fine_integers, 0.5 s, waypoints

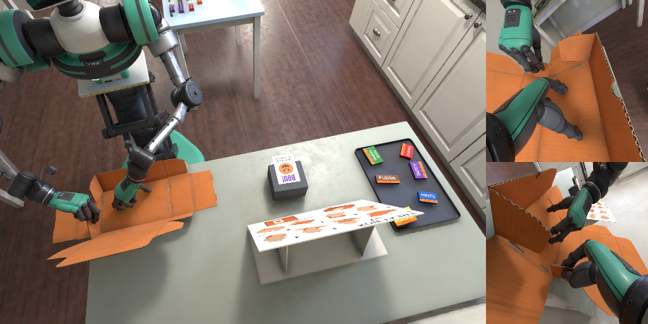R 587 -122 64, 46 8 -88, 11 98 14, 0, tips 13 39 123, 23 49 125, 7 52 124, -10 43 56, -22 42 50. L 525 5 18, 2 3 -100, -30 95 2, 93, tips 15 8 124, 23 -101 125, 7 -100 125, -10 -40 66, -21 -39 59. Base. Camera 1030 303 927, -50 11 -86, 28 96 -4
58658,-12189,6419,1953,26577,1557,0,1288,3926,12348,2256,4941,12523,699,5200,12423,-1040,4318,5570,-2195,4185,5048,52464,529,1832,-4712,30867,358,9324,1500,757,12440,2313,-10135,12497,651,-9999,12547,-975,-4028,6601,-2117,-3891,5935,0,0,0

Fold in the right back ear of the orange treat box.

56997,-12108,4650,1878,27386,1476,0,2478,7534,10344,1668,2610,11226,461,3698,11645,-1062,4349,5551,-2155,4182,5044,52349,706,107,-4787,31110,1374,9600,1509,814,12456,2349,-10208,12524,326,-11552,12440,-985,-4043,6532,-2090,-3892,5938,4,-24,-1
